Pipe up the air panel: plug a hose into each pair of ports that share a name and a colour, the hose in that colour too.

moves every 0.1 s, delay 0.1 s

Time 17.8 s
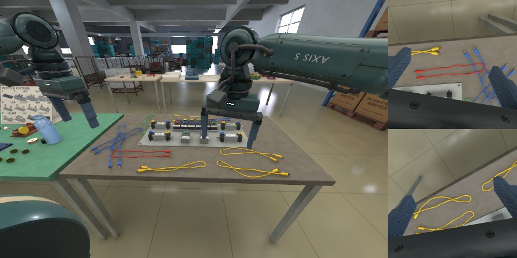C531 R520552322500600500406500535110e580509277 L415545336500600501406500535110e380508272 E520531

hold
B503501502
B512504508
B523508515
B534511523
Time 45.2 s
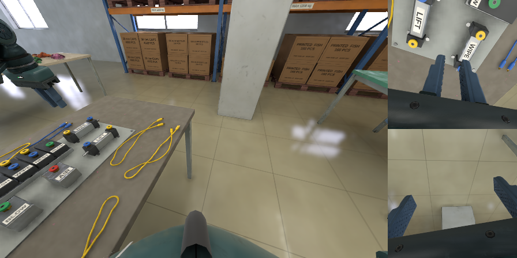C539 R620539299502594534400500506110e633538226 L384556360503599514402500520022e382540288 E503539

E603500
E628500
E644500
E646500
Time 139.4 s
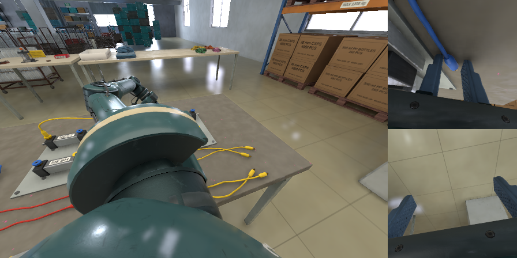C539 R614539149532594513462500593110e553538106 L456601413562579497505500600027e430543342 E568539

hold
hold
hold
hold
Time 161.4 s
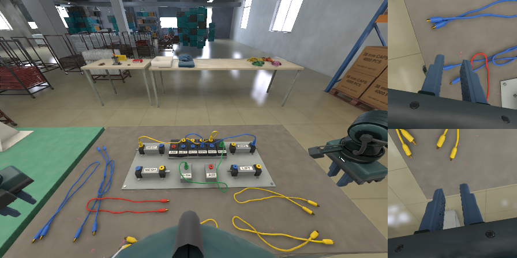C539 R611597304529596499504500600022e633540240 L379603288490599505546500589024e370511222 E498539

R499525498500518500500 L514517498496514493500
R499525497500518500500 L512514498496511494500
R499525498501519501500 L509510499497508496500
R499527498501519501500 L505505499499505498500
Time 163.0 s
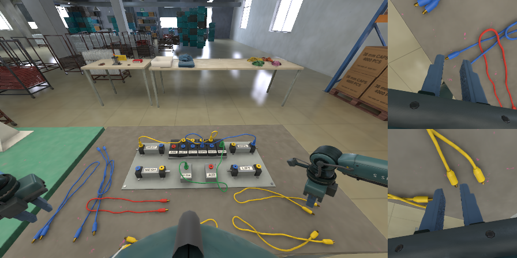C539 R610631302519596480574500567022e631544253 L385610287500600501562500578024e368516225 E498539

R501504499494498494500
R501506499491497491500
R501506498490496489500
R501507498490495489500
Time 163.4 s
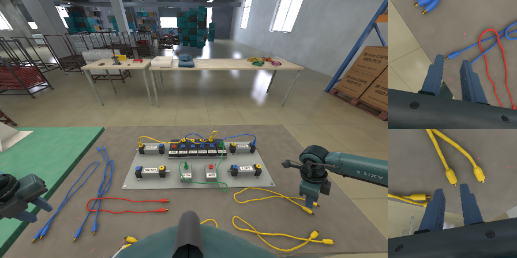C539 R610633301531590470571499570022e628547262 L385610287500600501562500578024e368516225 E498539

R502508498489496488500
R502508498489496488500
R502508499489496489500
R502508499491496491500
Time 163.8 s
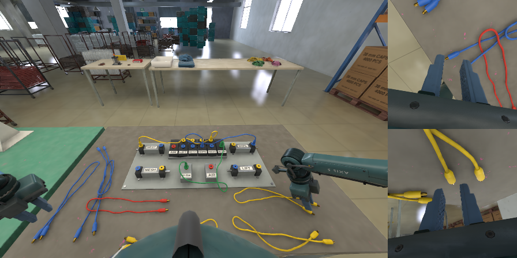C539 R611637300548577458566499575022e622551274 L385610287500600501562500578024e368516225 E498539

R501509499493497493500
R501511499496498495500
R500513500
R501511499500500500500
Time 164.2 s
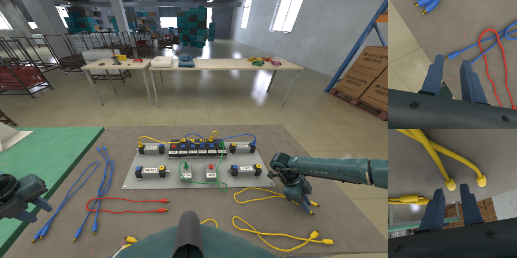C539 R611641300555570455564500577022e618555279 L385610287500600501562500578024e368516225 E498539

R503507498
R502503498
hold
hold
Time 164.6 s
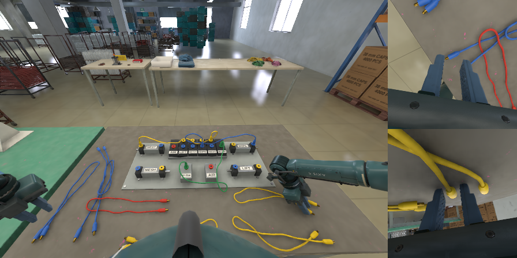C539 R612643299554571455564500577022e618556279 L385610287500600501562500578024e368516225 E498539

hold
R500501500
R500503500
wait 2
R500503500500500501478
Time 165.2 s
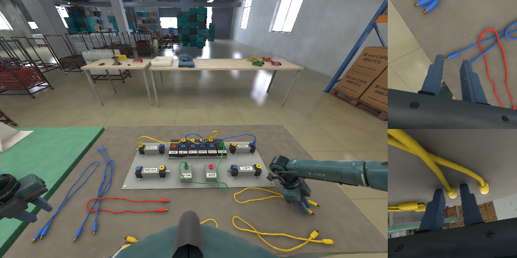C539 R612643300555570454564500577022e618556279 L385610287500600501562500578024e368516225 E498539

Re499498502
hold
hold
hold
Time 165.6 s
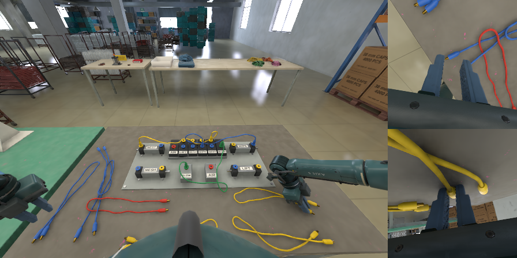C539 R612644300554571455564500577011e618556280 L385610287500600501562500578024e368516225 E498539

hold
R499489499
R498475499
R497461503
R494453506501501501500
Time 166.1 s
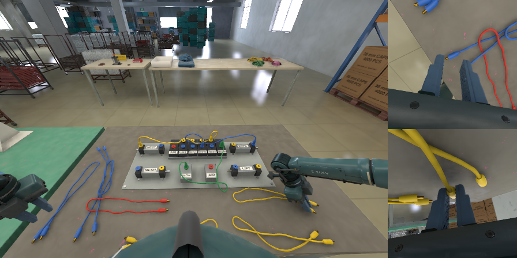C539 R611636300554571455564500577011e620551277 L385610287500600500562500578024e367516225 E498539

R490452510504501504500
R487454513507502508500
R483458519509503511500
R479463523510503513500
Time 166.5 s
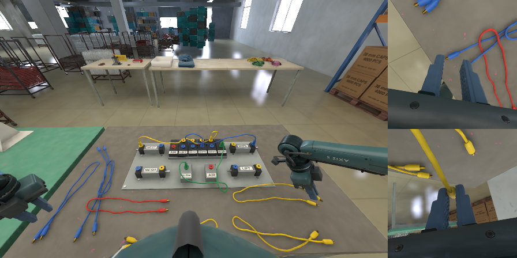C539 R606616305546579460566499575011e624544271 L385610287500600501562500578024e368516225 E498539

R476471527511503513500
R473477531512503513500
R470485533513503513500e496493508
R468491536513504514500e496495510
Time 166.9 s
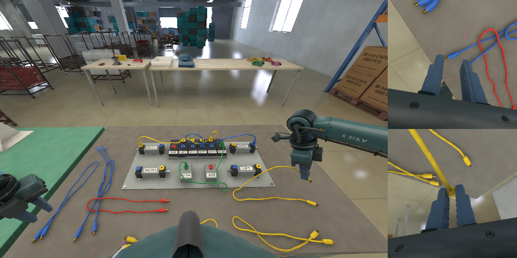C539 R595604317528592473569500572011e624540272 L385610287500600501562500578024e368516225 E498539

R467496537513504513500e493498512
R467499538513503513500e492500513
R466500538514503513500
R466501539514503513500
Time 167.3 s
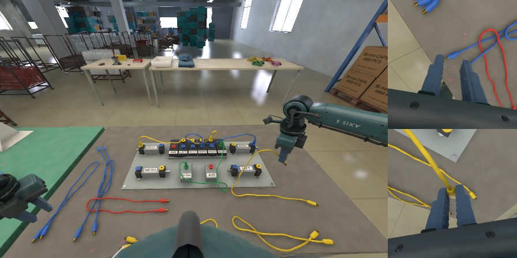C539 R581602333508599491573500569011e620540278 L385610287500600500562500578024e368516225 E498539

R466501538514503512500
R467502537514503512500
R468503536515503512500
R470505534514503512500
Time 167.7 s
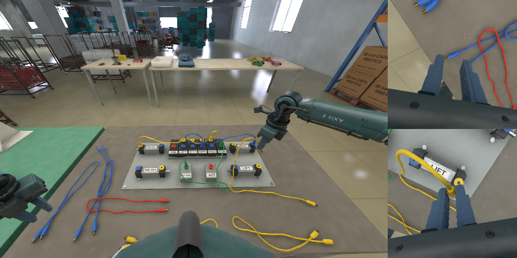C539 R566602350490599512576500565011e617542283 L385610287500600501562500578024e368516225 E498539

R472508532514503512500
R474511529515503511500
R477513525515503511500
R481515521515503511500
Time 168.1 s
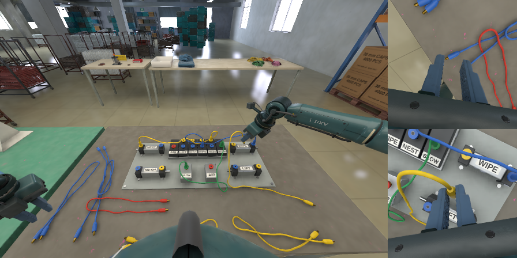C539 R554605363474591533579500562011e614547286 L385610287500600501562500578024e368516225 E498539

R486518517514503511500
R490519512513503510500e501513496
R494517507511502508500
R497515502509502506500
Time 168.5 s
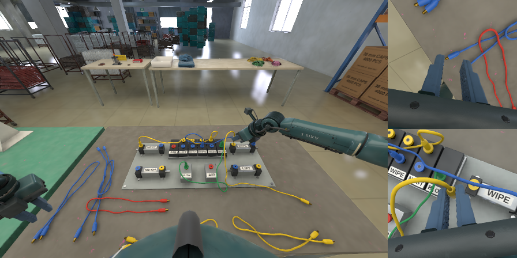C539 R548613370463578551581500558011e615553284 L385610287500600501562500578024e368516225 E498539

R499509501505501503500
hold
R500500500500500500500
hold
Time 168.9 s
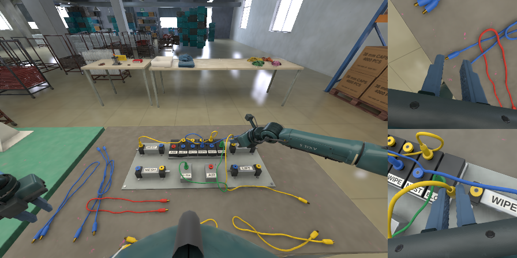C539 R548616371460573556582500558011e615555283 L385610287500600501562500578024e368516225 E498539

hold
R502492502
R505484505
R510483511
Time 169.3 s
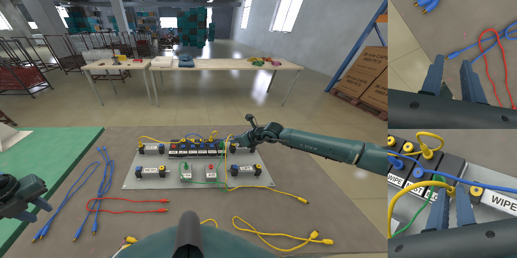C539 R548613371460573556582500557011e616554283 L385610287500600500562500578024e368516225 E498539

R514489516
R512504516
R509518511
R505523505
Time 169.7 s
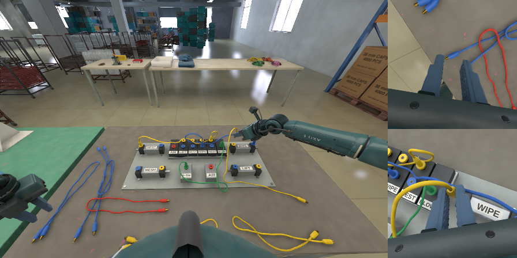C539 R553612377460573556582500558011e614554284 L385610287500600501562500578024e368516225 E498539

R502521502
R501518500
R500513500
R500507500
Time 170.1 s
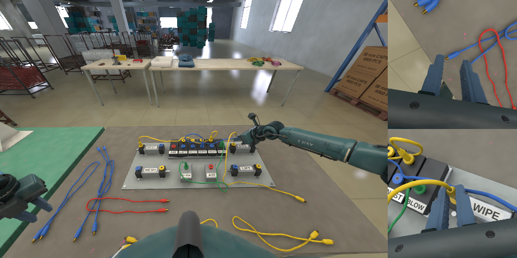C539 R554620378460573556582500557011e613558285 L385610287500600501562500578024e368516225 E498539

hold
hold
R500502500
R500505500
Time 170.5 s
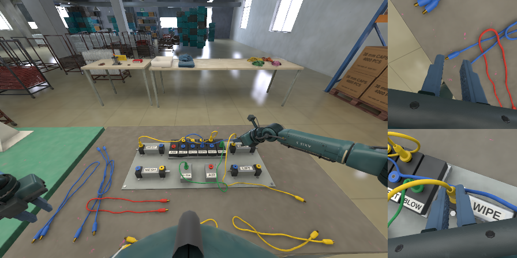C539 R554622378460573556582500557011e612558285 L385610287500600501562500578024e368516225 E498539

R500506500
R500507500
R500509500
R500511499
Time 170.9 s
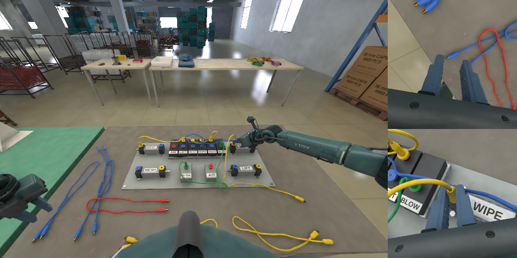C539 R554624378460572557582500557011e612559286 L385610287500600501562500578024e368516225 E498539

R500512500
R500511500
hold
hold
R500513500
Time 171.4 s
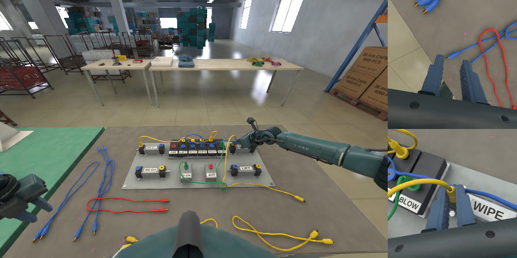C539 R554625378460572557582500557011e612560286 L385610287500600501562500578024e368516225 E498539

R500517500499500499500
R500521500
R500524500 L500500502499500500500
R500524500496500498500
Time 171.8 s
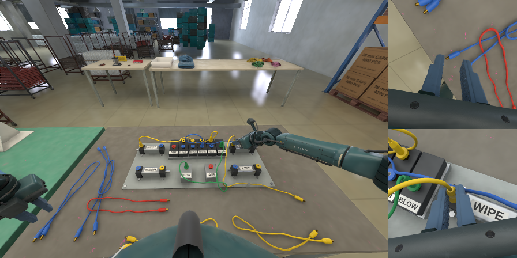C539 R554625379459570559582499557011e612561286 L385610287500600501562500578024e368516226 E498539

R500523500494500496500
R499519500492500495500
R499517500492500494500
R500510499496500498500e497497504
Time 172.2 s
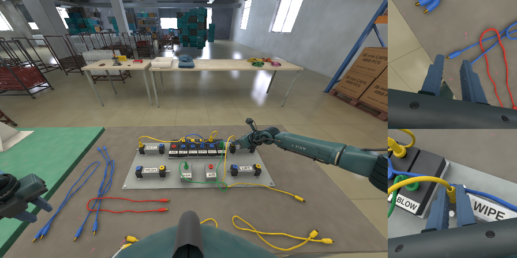C539 R554626379462574555582499557011e610560288 L385610287500600500562500578024e368516226 E498539

R500502499501500501500
R500500498502500502500
R500500499
L500500500
